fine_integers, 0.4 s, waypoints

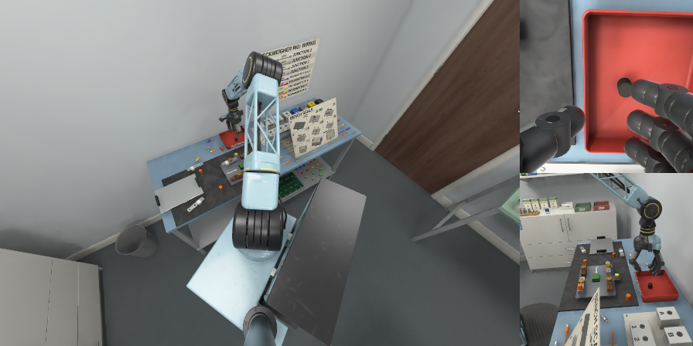R 597 -607 120, 0 0 -100, 85 -52 0, 38, tips 0 -32 176, 30 30 178, 0 29 178, -30 30 178. Base. Camera -24 140 968, 28 -50 -82, -87 -49 0
59675,-60680,12044,27340,15388,7,3757,0,-3152,17563,3034,2955,17814,0,2935,17813,-3034,2963,17813,0,0,0

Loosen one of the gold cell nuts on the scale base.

57351,-59161,13328,31137,3758,36,3776,0,-3170,17557,3034,2966,17808,0,2948,17807,-3034,2973,17807,7,0,2
